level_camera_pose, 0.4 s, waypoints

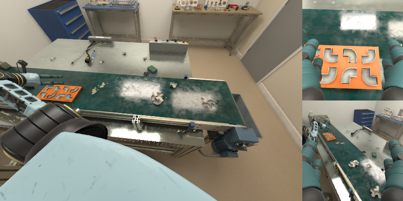R 343 26 94, -76 16 63, 63 -9 77, 112, tips 19 -66 131, 19 66 131, -19 66 131, -19 -66 131. L -603 421 448, 6 67 74, 100 0 -8, 111, tips 19 64 132, 19 -63 132, -19 -63 132, -19 63 132. Base. Head 30 55. Camera 559, 0 82 57, 100 0 0
R586507273424516563563491577112t500500500i500500500m500500500r500500500 L349605362506567574600500492111t500500500i500500500m500500500r500500500 B500500500 E500500

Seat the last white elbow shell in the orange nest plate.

L338600334508559580600500491112t500502500i500497499m500497499r500503499 E501500
